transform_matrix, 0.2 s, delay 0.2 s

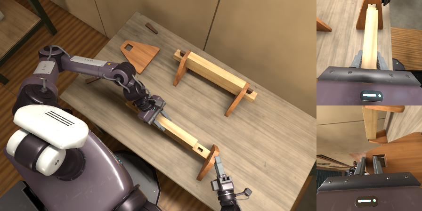R 417 -267 958, 55 83 0, 0 -1 -100, 21. L 372 -18 968, 11 -68 -72, -99 -17 0, 36. Base. Camera 152 -200 2017, 23 23 -94, 71 -70 0
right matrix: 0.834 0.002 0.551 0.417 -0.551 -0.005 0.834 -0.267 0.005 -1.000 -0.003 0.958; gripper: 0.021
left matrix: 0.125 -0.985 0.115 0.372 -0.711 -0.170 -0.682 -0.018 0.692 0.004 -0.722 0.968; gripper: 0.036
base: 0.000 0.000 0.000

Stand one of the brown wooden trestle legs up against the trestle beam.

right matrix: 0.835 0.003 0.550 0.417 -0.550 -0.005 0.835 -0.261 0.005 -1.000 -0.002 0.956; gripper: 0.000
left matrix: 0.125 -0.985 0.115 0.372 -0.709 -0.170 -0.685 -0.018 0.694 0.003 -0.720 0.970; gripper: 0.000
